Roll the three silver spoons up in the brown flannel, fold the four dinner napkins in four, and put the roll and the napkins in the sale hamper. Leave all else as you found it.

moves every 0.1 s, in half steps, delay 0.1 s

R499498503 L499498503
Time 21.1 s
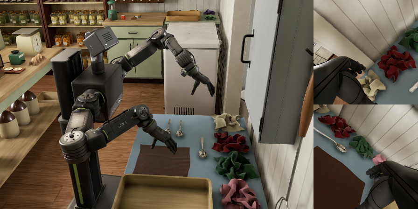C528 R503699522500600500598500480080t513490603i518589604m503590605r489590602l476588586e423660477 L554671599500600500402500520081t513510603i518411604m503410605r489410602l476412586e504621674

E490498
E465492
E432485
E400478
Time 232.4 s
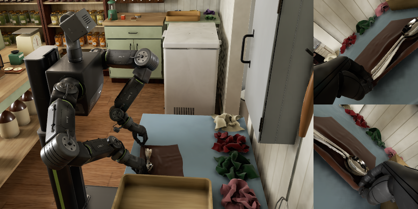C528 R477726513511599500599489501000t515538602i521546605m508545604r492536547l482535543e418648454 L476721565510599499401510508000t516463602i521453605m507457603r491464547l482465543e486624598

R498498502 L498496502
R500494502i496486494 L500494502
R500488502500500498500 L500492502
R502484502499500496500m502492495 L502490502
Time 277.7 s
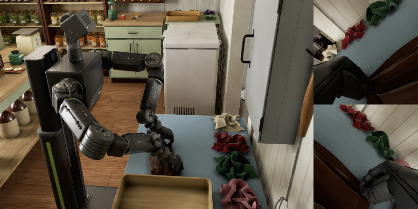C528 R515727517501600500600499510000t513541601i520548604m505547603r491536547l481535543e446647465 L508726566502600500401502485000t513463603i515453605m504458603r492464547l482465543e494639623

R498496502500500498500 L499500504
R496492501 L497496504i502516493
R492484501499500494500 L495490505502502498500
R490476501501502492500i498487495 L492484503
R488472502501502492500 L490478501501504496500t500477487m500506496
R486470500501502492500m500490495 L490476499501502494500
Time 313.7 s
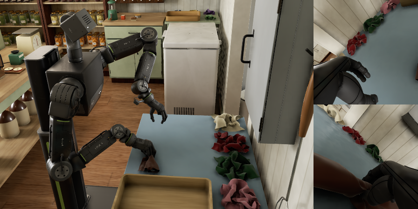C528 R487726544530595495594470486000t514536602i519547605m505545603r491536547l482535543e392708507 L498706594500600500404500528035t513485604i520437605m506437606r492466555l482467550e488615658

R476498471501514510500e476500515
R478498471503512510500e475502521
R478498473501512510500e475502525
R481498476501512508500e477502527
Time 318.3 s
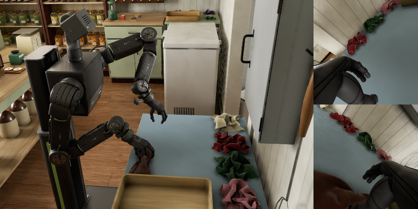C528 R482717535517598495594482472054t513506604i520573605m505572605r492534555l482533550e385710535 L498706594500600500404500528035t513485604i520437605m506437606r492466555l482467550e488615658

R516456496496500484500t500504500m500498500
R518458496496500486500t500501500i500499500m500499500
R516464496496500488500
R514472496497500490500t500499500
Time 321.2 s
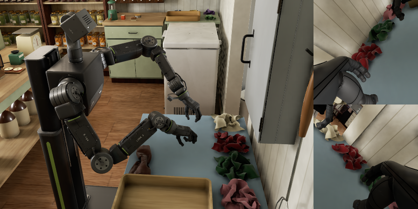C528 R533708545526596502596474511039t513514605i520565606m505565605r492534556l482533550e438702511 L545708598506600496419508557035t513485604i520437605m506437606r492466555l482467550e486630668

R582510538500476512500t500505500i500497500m500498500r500500499l501500499e591436498 L575508490500514498500e524528451
R577508536500476512500t499500500i500499500m500499500r500501500l501500500e585432503 L571508491500514498500e520534451
R569508533497478510500t500501500r500501500e577432506 L563506492500512498500
R560506530497480508500r500500501e571434507 L555506491500512498500
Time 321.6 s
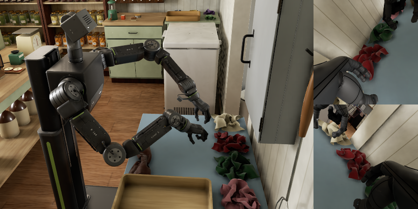C528 R546709551519598505595480524034t513516605i520563606m505563605r492534555l482533550e452693510 L557709597506600495423508564035t513485604i520437605m506437606r492466555l482467550e490633662

R550504526499484508500e558444513 L543506492500510498500
R539504519499488506500e545458518 L533506494
R524502513e528472516
Rr500500499 L510500499
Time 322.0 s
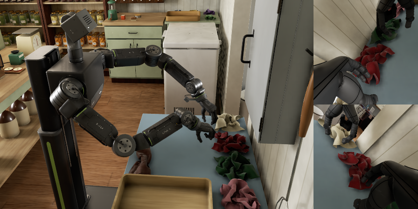C528 R555711556514599505593485533035t513515605i520563606m505563605r492534556l483533550e462684511 L565711595506600494427508568035t513485604i520437605m506437606r492466555l482467550e491640657

hold
hold
hold
hold
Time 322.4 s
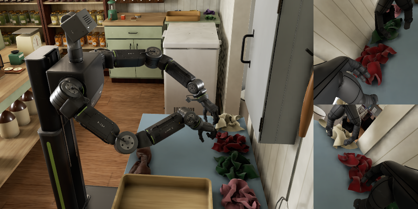C528 R556711557513599505593486535035t513515605i520563606m505563605r492534555l483533550e463683512 L566711595506600494427508568035t513485604i520437605m506437606r492466555l482467550e492641655

hold
hold
L496498497
L494496497
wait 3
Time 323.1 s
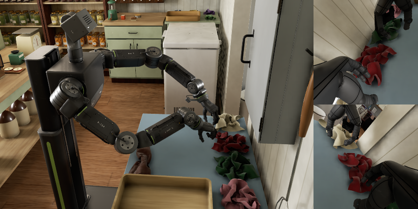C528 R556711557513599505593486535035t513515605i520563606m505563605r492534555l483533550e463683512 L566711595506600494427508568035t513485604i520437605m506437606r492466555l482467550e492641655

hold
B503500500
B512500500
B522500500
B525500500
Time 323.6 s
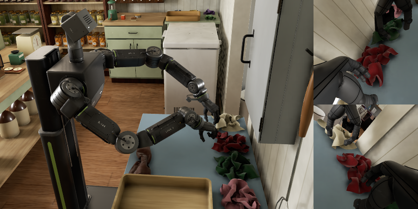C528 R558710556514599505593486535035t513515605i520563606m505563605r492534555l483533550e465683512 L568710595507600494427509568035t513485604i520437605m506437606r492466555l482467550e493641655

B518500500
hold
hold
hold
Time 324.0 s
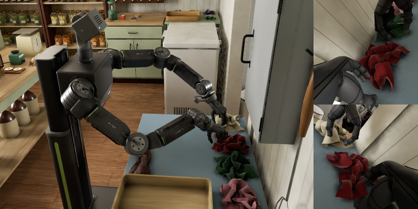C528 R566711555513599505593486535035t513515605i520563606m505563605r492534555l483533550e472683511 L576711594506600494427508568035t513485604i520437605m506437606r492466555l482467550e501641654

hold
L504506497
hold
hold
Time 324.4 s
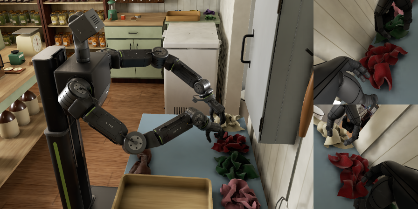C528 R565711556513599505593486535035t513515605i520563606m505563605r492534555l483533550e472683511 L575711594506600494427508568035t513485604i520437605m506437606r492466555l482467550e500641654

hold
hold
hold
hold
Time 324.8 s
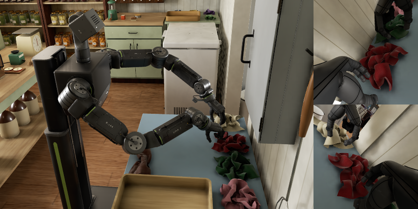C528 R565711556513599505593486535035t513515605i520563606m505563605r492534555l483533550e472683511 L575711594506600494427509568035t513485604i520437605m506437606r492466555l482467550e500641654

hold
hold
R498500500500496500500t500501500i500499500 L496500497500494500500t500499500m500501499
R498504502498490502500 L493502495500486500500t500498500i500501500
R499508506498484502500m500499500 L493506493500478500500t500495499i500502500m500503499
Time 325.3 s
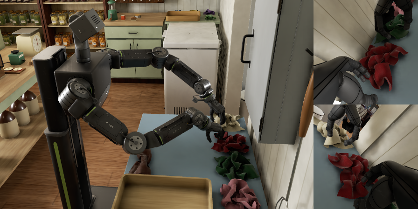C528 R565711556513599505593486535035t513516605i520563606m505563605r492534555l483533550e472683511 L575711594506600494427508568035t513485604i520437605m506438605r492466555l482467550e500641654

R499510508497480504500t500501500i500499500m500498500 L491508489500470502500t500498500m500501500
R499512510497474504500t500505499i500497499l500500499e511488507 L490510487502464502500t500496500m500502500e507480473
R499512510497472506500t500501500i500499500l499500500e517480510 L488512485502458502500t500491498i499505499m500504499r500500498l500500498e507494475
R500514512497468506500l499500500 L488514485502454502500t500499500i500501500m500501500r500500501l500501500
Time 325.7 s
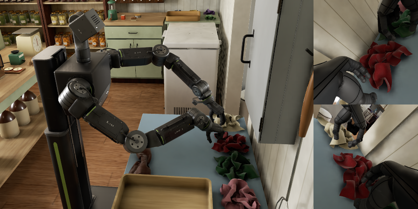C528 R565712557511599505589488544032t513517604i520561605m505562605r492534555l482533550e473681512 L574712593506600495419508558029t513481604i520439605m506440605r492466555l482467550e501637651

R500514514497468506500t500499500l500500501 L490514485500452502500t500494499i499504500m500503500r500500499l500500499
R500514514497468504500m500499500l501500500 L490514485500452502500t500503501i500499501m500499501r500500501l500500501
R500514514497468504500i500499500m500500501 L490514485500454500500t500497500i500502500m500502500r500500499
R499514510497472504500t500505499i500497499m500498499 L492512487500458500500t499503501i501500500m500500501r500500501
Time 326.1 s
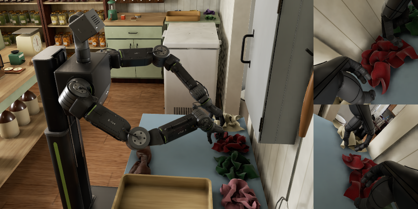C528 R565715559507600504581492558031t513518604i520561606m505561605r492534555l482533550e476678514 L573715591505600498407506537021t513476603i519442605m506442605r492466555l482467549e502637649

R499512510497474504500t500501500i500499500m500499500 L492510487500462500500t500501501i500501500m500501501
R499508508497478504500t500503500i500498500m500498499 L492508489500468500500t500498500i500502500m500501500
R497506506499484504500t500506499i500496499m500496499r500500498l500500498 L493508493500474500500t500501500i500501500
R497502504498490502500t500499500i501500500m500499500r500500501l500501500 Lt500501500
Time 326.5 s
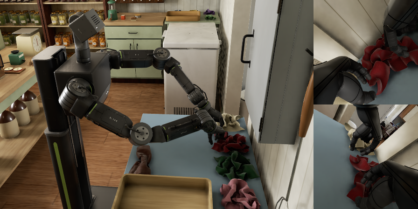C528 R566717560504600503572495569027t513520604i520560605m505560605r492534555l482533550e479675517 L572717589505600499401506516022t513477604i520443605m506443606r492466555l482467550e503640645

Rm500501501r500500501l500500501 L496500497
Rt500496501i500503501m500502501l500500501
hold
R498498500
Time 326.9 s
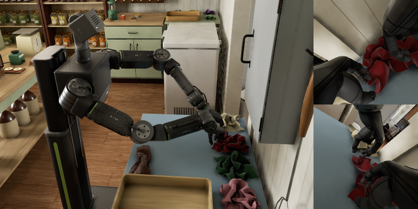C528 R566718561502600502569497572027t513520604i520559605m505559605r492534556l482533550e479674518 L572717588506600499401506509022t513478604i520444605m506444605r492466556l482467550e503640644

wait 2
R498502500 L498504500500500502500
R498508500 L498508500
R498514500 L498516500501500504500
R498520500498500502500 L500522500501500504500e502514482
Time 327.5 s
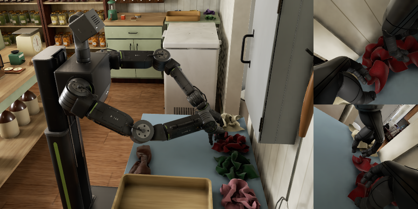C528 R566718561502600502569497572028t513519604i520560606m505560605r492534556l482533550e480674519 L572718588505600499401505509022t513478604i520444605m506444605r492466556l482467550e503641643

R498524500 L500526500501500506500e501512478
R498526500496500503500 L500528500e501516478
R498526500 L498526502501500504500
R498524500 L498524502501500504500
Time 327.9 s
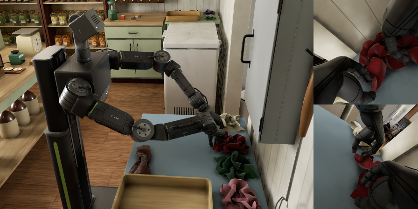C528 R566722561501600502569498573028t513519604i520560606m505560605r492534556l482533550e480673521 L572722588502600500400502509022t513478604i520444605m506444605r492466556l482467550e503642641

R496520501498500502500 L498522500503500504500
R496516501 L498518500
L498510500500500502500
L498504500
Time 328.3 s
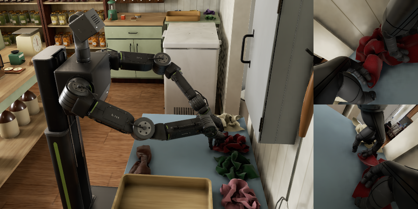C528 R566726561500600501569500573028t513519604i520560606m505560605r492534556l482533550e480673523 L572726588500600500400500509022t513478604i520444605m505444605r492466556l482467550e503645639

hold
hold
Ri500499500
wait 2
Ri500500499 Li500499500
hold
R496498499
Li500499501
Ri500500501
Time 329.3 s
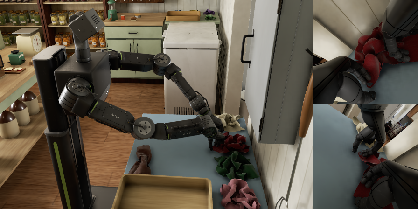C528 R566726561500600500569500573028t513519604i520559605m505560605r492534556l482533550e480673523 L572726588500600500400500509022t513478604i520444605m505444605r492466556l482467550e503645639

hold
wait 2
L497496494i500498500
R496500499 L496494488
L498494484500496500500
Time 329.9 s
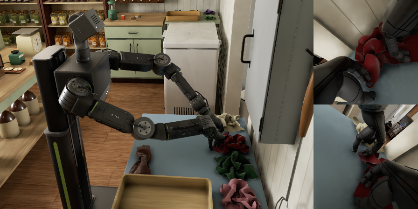C528 R566726561500600500569500573028t513519604i520560606m505560605r492534556l482533550e480673523 L572726588500600500400500509022t513478604i520443605m505444605r492466556l482467550e503645639

R496500499i500500499 L498496484502490500500
L498500486502480500500i500501500
L498504488502474500500
R496500501 L497504492500478500500
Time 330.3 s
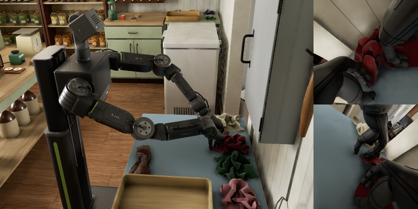C528 R566726561500600500569500573028t513519604i520560605m505560605r492534556l482533550e480673523 L572726586500600501400500504022t513478604i520443606m505444605r492466556l482467550e503646637

L497502494500486500500
hold
Ri500500501 L498502500
R498500498
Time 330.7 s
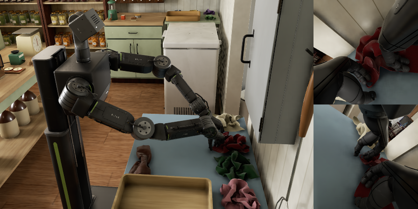C528 R566726561500600500569500573028t513519604i520559605m505560605r492534556l482533550e480673523 L572726585500600501400500496022t513478604i520444605m505444605r492466556l482467550e503647634

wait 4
Rt500502500i500498500m500498500
Rt500505499i500497499r500500499
Rt500502500i500497500r500500499 Lt500498500i500501500m500501500
Rt500503500i500498500 Lt500495499i500502499
Rt501509498i499495499m500495499r500500499l500500499 Lt500499500i500501500
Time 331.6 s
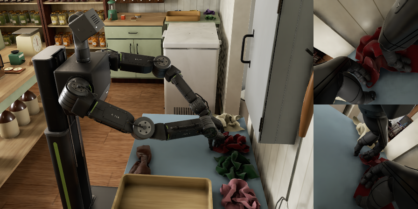C528 R566726561500600501569500573023t513522604i520557605m505558605r492534555l482533550e480673523 L572726585500600501400500495020t513477604i520444605m505444605r492466556l482467550e503647634

Rt501518495i499491498m500491497r500500497l501500498 Lt500496499i500502500m500502500
Rt501518494i499490497m500490497 Lt500500501i500500501
Rt501513495i499492498m500493497l501500498 Lt500498500i500501500m500501500
R496498501t499488504i501505502m500504503r500500502l500500501 Lt501491498i500504499m500504499r500500498l500500499
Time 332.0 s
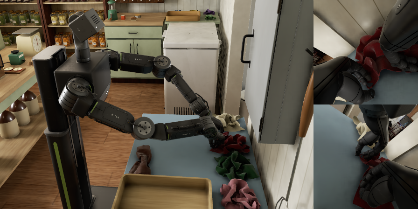C528 R566727561500600500569500573000t514539600i519548603m505549602r492534553l483533548e480673523 L572726585500600501400500495016t513474604i520445605m505446605r492466556l482467550e503647634

Rm500506503 Lt500498500i500502500m500501500r499500500l500501500
Lt500503500i500501500r500500501
Ri501504501r500500502l500500501 Lt499505501r500500501l500500501
Rr500500501 L498498500
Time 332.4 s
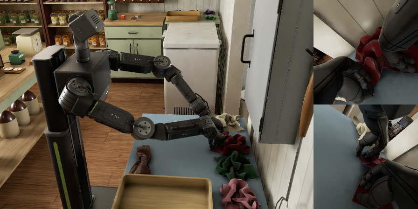C528 R566726561500600500569500573014t513526604i520552605m505553605r492534555l482533549e480673523 L572726585500600501400500495013t513473604i520447605m505448605r492466556l482468550e503647634

Li500500501
Ri500503500
Ri500503501
Ri500504501m500501501 L498500500
Ri500502500m500501500 Li500502500
Rt500507498i500498499m500497499r500500499 Lt501494499i500504499m500502500r500500499l500500499
Rt501514496i499494498m500493497r500500498l500500498 Lt500499500i500502499m500499500r500500499l501500500
Rt502519494i499491498m499491497r500500497 Lt501494499i500504499m500502500l501500499
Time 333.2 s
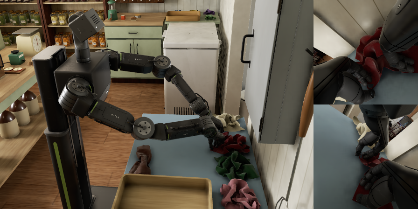C528 R566726561500600500569500573015t513526604i520554605m505553605r492534555l482533550e480673523 L572726585500600501400500496013t513473604i520449606m505448605r492466555l482467550e503647634

Rt502515494m499493497l501500498 Lt500499500i500501500m500502500r500500501l501500500
Ri500495498m500495498r500500498l501501498 Lt500497500i500501500m500502500r500500501
Rt499488505i501503502m501505503r500500503l500500502 Lt499502501
Rt499492503i500502501m501503502r500500503 Lt500498500i500502500m500501500
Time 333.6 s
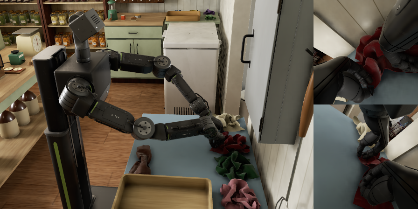C528 R566727561500600500569500573000t514541600i519548604m505545602r492533552l483533547e480673523 L572726585500600501400500496007t513470604i520451605m505450605r492466556l483467550e503647634

Rt499489504i500503502m500505503 Lt501491497i499505499m500505499r500500498l500500498
Lt500501500i500499500m500501500r500500499l499500500
Rt500497501 Lt500501500i500499500m500499500r499500500l500500501
Rt500507498i500498499m500497499r500500499 L498498500t499504502i501498501m500499501r500500501l500500501
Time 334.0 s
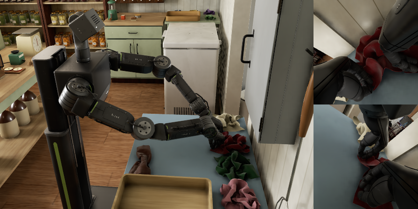C528 R566726561500600500569500573007t513530604i519549605m505550605r492533555l482533550e480673523 L572726585500600501400500496000t513465603i519454604m505453604r492466554l482467549e503647634

Rt501515495i499495498m500493497r500500498l500500498 Li501499501
Rt502518493i499493497m500492496r500500497l501500498
Rt501512495 Li500498501
Rt499492503i501503501m500502502r500500502l500500502 Lt500497499i499500500m500501500
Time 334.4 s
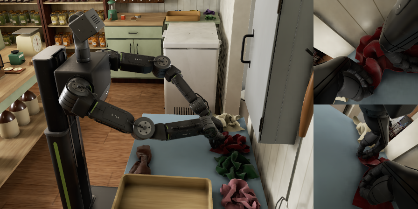C528 R566727561500600500569500573000t513539601i519547604m505545603r492533553l482533548e480673523 L572726585500600501400500496005t513469605i520453605m505452605r492466555l482467550e503647634

Ri501504501m500503502 Lt500499500i500501500m500502500
Rt500500501i500499500m500499500r500501501l500500501 Lt500499500
Rt500497501i500499501m500500501r500500501l500500501 Lm500501500
Rt500503499i500501500m500499500l501500500
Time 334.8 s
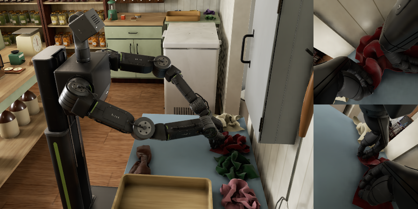C528 R566727561500600500569500573000t513535603i519548604m505546604r492534555l482533550e480673523 L572726585500600501400500496002t513468605i520453605m505453605r492466555l482467550e503647634

Rt501510496i499497499m499495498r500500498l500500498
Rt502518492i499493497m499491496l501500498 Lt500495500i500505500m500505500
Rl501500498
Rt499496503i501500502m501499502r500500502l500500502 Lt500494500i500505500m500505500
Rt499496503i500499501m501499502 Lt500494500i500506499m500506500
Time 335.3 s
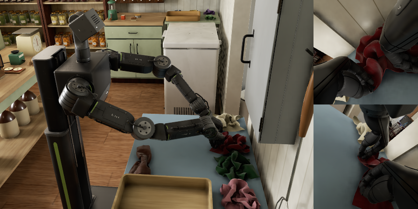C528 R566727561500600500569500573000t513541601i519546604m505542603r492534553l483533548e480673523 L572726585500600501400500496000t513466605i520456606m506457606r492466555l482467550e503647634

Rt499498503i500497501m501497501 Lt501492497i499504498m499504498
R496498501t499503501i500495500m500495500 Lt502484494i497507497m499508496r500500498l500500498
Rt499504500 L498498500t503475490i496510495m498512493
Ri500494498 L498498500t502476490i496511495r500500497l501500498
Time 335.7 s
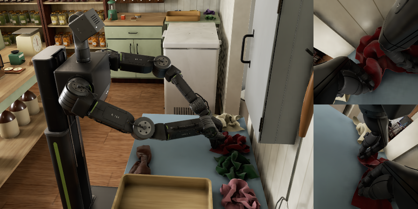C528 R566726561500600500569500573000t514536605i520545606m506541606r492534555l482533550e480673523 L572726585500600501400500496000t513463605i520460605m505459606r492466555l482467550e503647634

R496500499t500511496i499495498m499495497l500500499 Ll501499498
Rt500514496i498494498m499494497r500500499 Lr500500498
R496494499t499509497i498497499m499498498 Lr500500498l500500498
R496488499t499502499i499497499m500500499 Lr500500498l500500498
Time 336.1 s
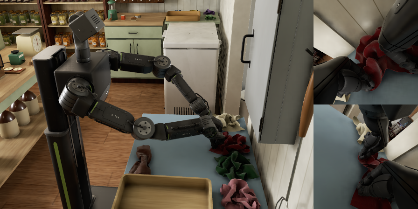C528 R566726561500600500569500573000t514538605i521543606m505540606r492534555l482533550e480673523 L572726585499600501400500496000t513459604i520460605m505461605r492466552l483466547e503647634

R496482497t498492500i500503499m500508499r500500501l500500501 Lr500500498
R494478497t499499499i500499499m500502499 Lr500500498l500500498
R491476495502504498500t499495499i500504499m500506500 Lr500500498
R489474493502506498500t500499499i499502500m500502500 Lr500499498l500499498
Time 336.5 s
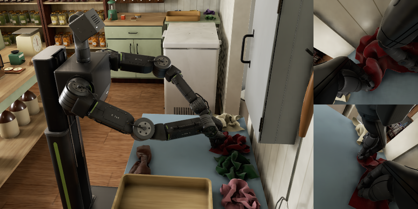C528 R566724561500600500569500572000t513534605i520544605m505544605r492534555l482533550e480673522 L572726585499600501400500496000t513459604i520460605m505461605r492466550l482466545e503647634

R487474490503510496500t500493500i500508500m500507500
R486476488505514495500t500497500i500504500m500503500
R487478490505514495500t500492500i500508500m500507500 Lr499499499
R487482492505512495500t500489500i500511500m500510500 Ll500499500
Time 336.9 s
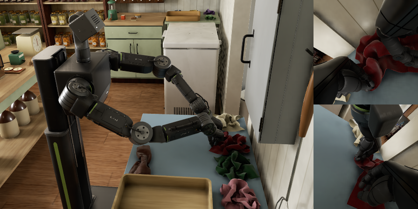C528 R564721559502600501572498569006t512530604i520549605m505549605r492534556l482533550e478676517 L572726585500600501400500496000t513459604i520460605m505461605r492466548l482466543e503647634

hold
R494494497502504498500 Lr500499499
hold
R496498499500502500500
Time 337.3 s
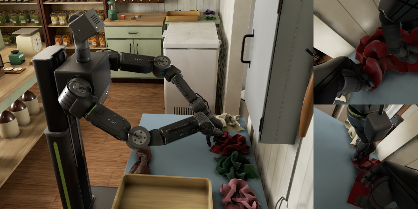C528 R563719559504600504575495566026t512520604i520559605m505559605r492534556l482533550e476678514 L572726585500600501400500496000t513459604i520460605m505461605r491465547l482465543e503647634

hold
hold
hold
R498502500500504500500i500499500 L496496501500508498500
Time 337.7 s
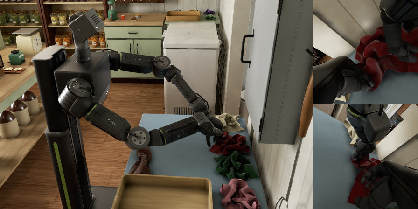C528 R563719558504600504576495565028t512519604i520560605m505559605r492534556l482533550e475678514 L572726585500600501400500496000t513459604i520460605m505461605r491464547l482465543e503647634

R500504502500508500500t500501500 L496496501500516498500
R502508502500514500500 L496494503500526498500
R504510501500518500500m500499500 L497492504499534496500
R504514501500522500500t500504499i499499500m500498500r500500499l500500499 L496490503497540496500
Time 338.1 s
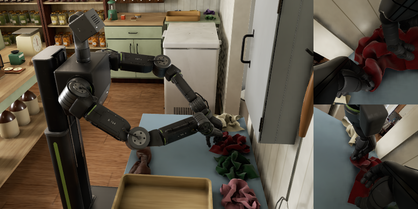C528 R564720558504600503579495561027t512520604i520559605m505559605r492534556l482533550e475679514 L572726585500600501400500504000t513459604i520460605m505461605r491464547l482465543e503646635

R504516501500524498500t500501500i500499500m500499500r499500500 L497490504497544494500
R502518502500524498500t500504500i500499500m500499500r500500499 L494490503497548494500
R504518501500524498500t500499500r500500501 L495490505497548494500
R504516501500524500500t500499500 L495490505497546496500e499490520
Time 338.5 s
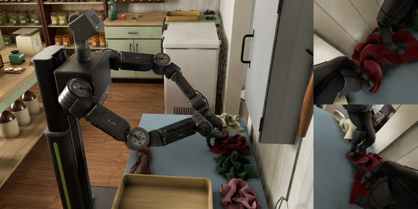C528 R565722559505600503586495551023t513523604i520558605m505558605r492534555l482533550e475680515 L572724585503600499404503527000t513459604i520460605m505461605r491464547l482465543e503645641

R504514501500522500500t500499500i500501500 L497490504497542496500
R502512500500520500500t500499500i500500501 L496492503497536496500
R500508500500514500500 L496492503499528496500t500504500i500498501m500498500r500500502l501501501
R500504500500510500500i500499500r500500499 Lt499504500m499497500r500501504l501502503
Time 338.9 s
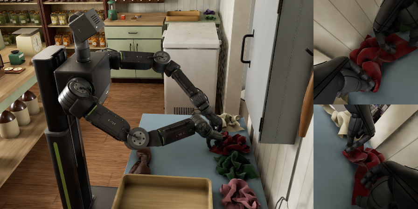C528 R565725559505600502591495541024t512521604i520559606m505557605r492534556l482533550e474681517 L572723586504600497412505547000t513459604i520460605m505461605r491464547l482465543e502644644

R498502500 Li501498501r500502506l501502505
Lt499502499r500501505l500501505
Lt499500499i500501500r500501504
Lt499499499m500501500
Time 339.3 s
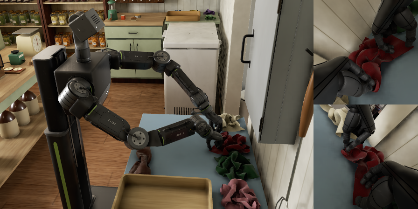C528 R566726559505600502592495538024t512521604i520557605m505557605r492534555l482533550e474682518 L572723586505600497415506552000t513462604i521458606m504458605r492466553l482467548e502643645

Lt500497499i499502500r500500499l500500499
Lm500501500
R498502500 Ll500500498
R498504500 Lt500498499r500499499
R498506500
R498508498m500500501
